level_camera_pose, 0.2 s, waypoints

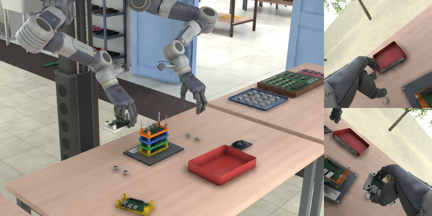R -128 705 1644, 0 100 0, 72 0 -69, 50, tips 15 14 124, 24 79 125, 6 79 125, -10 43 56, -22 42 51. L 125 700 1774, 1 100 0, -73 1 68, 63, tips 15 -8 124, 24 -86 125, 6 -85 125, -10 -40 66, -21 -39 59. Base. Camera 1686, 0 37 93, 100 -1 0
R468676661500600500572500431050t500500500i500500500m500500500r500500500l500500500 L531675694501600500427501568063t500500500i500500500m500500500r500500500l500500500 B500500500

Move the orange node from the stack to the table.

R461685654500600500572500431035t501527495i499487498m500487497r500499500 L519671691500600500427500568063
